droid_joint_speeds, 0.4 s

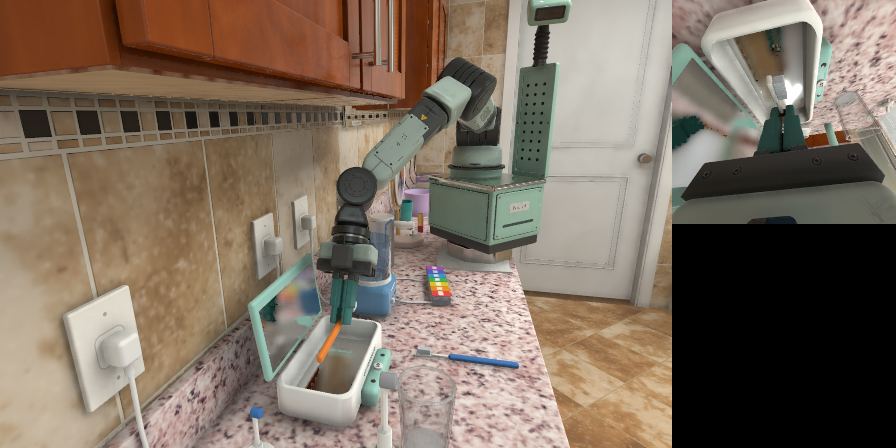R joints -42 71 -34 69 -100 -36 108, 631 300 101, 36 36 -86, -71 71 0, 8. Camera 889 826 422, -42 -87 -26, -89 45 -4

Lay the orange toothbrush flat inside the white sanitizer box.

[0.05, 0.15, 0.08, -0.09, 0.09, 0.08, -0.09, 1.00]
